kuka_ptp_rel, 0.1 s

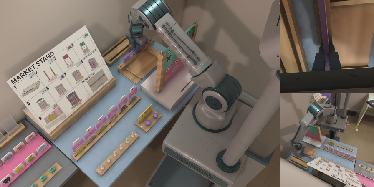R joints 6 58 -25 88 34 41 50, 592 -221 65, 1 0 -100, -99 11 -1, 7. Torso joints 579. Base. Camera -18 664 1218, 31 -47 -83, -83 -56 1

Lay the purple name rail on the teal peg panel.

PTP_REL {A1 -0.25, A2 -3.06, A3 -0.33, A4 2.60, A5 -1.15, A6 0.31, A7 -1.73}
GRIP(0.0)
